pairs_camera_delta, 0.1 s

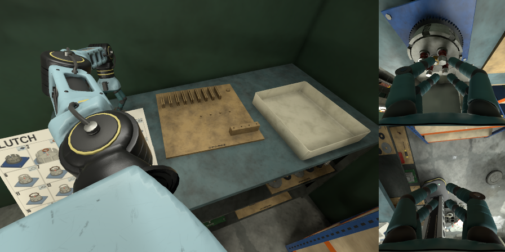R 462 317 210, 0 66 75, 25 73 -64, 15, tips 19 -16 131, 19 15 131, -19 16 131, -19 -16 131. L -317 -72 754, 4 90 44, 99 -8 7, 24, tips 19 20 130, 19 -20 131, -19 -12 130, -19 18 131. Base. Head 58 49. Camera 641, 0 -66 -75

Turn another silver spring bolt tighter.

R: position x=+0 y=+0 z=+0 thumb thumb_x=+0 thumb_y=+0 thumb_z=+0 index index_x=+0 index_y=+0 index_z=+0 ring ring_x=+0 ring_y=+0 ring_z=+0 | L: position x=+0 y=-14 z=-14 rotation rx=+0.9 ry=-2.7 rz=-1.6 grip=-1 thumb thumb_x=+0 thumb_y=-1 thumb_z=+1 index index_x=+0 index_y=+1 index_z=+0 middle middle_x=+0 middle_y=-6 middle_z=+1 ring ring_x=+0 ring_y=+1 ring_z=+0 | base forward=+0 left=+0 turn_left=+0.0 | head pan=-0.1 tilt=+0.0
